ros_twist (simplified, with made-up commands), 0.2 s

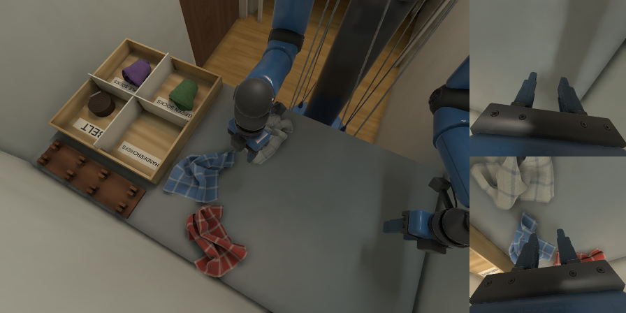R 424 -213 134, 10 -4 -99, 38 93 0, 34. L 477 208 116, 0 -10 -99, -6 99 -10, 41. Base. Camera 661 -121 731, -33 -18 -93, -38 93 -4

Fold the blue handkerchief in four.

right_twist: {linear: {x: 0.015, y: 0.087, z: -0.001}, angular: {x: 0.03, y: -0.03, z: 0.10}}
right_gripper: {position: 0.034}
left_twist: {linear: {x: 0.002, y: 0.000, z: 0.001}, angular: {x: 0.00, y: 0.00, z: 0.00}}
left_gripper: {position: 0.041}
cmd_vel: {linear: {x: 0.000, y: -0.048}, angular: {z: -0.07}}
